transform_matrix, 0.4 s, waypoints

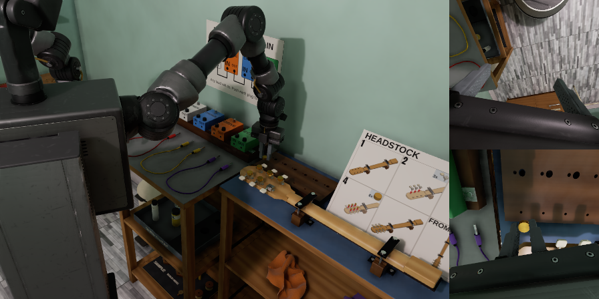R 286 -684 86, 0 0 -100, -75 -66 0, 18. L 454 -52 211, 0 0 -100, 0 100 0, 110. Base. Camera -745 -138 829, 79 -30 -53, -33 -94 3
right matrix: 0.660 -0.751 0.003 0.286 -0.751 -0.660 0.001 -0.684 0.001 -0.003 -1.000 0.086; gripper: 0.018
left matrix: -1.000 -0.001 -0.001 0.454 -0.001 1.000 0.001 -0.052 0.001 0.001 -1.000 0.211; gripper: 0.110
base: 0.000 0.000 0.000

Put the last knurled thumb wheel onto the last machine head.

right matrix: 0.999 0.036 -0.005 0.235 0.036 -0.999 0.000 -0.667 -0.005 0.000 -1.000 0.126; gripper: 0.000
left matrix: -1.000 -0.001 -0.001 0.454 -0.001 1.000 0.000 -0.052 0.001 0.000 -1.000 0.211
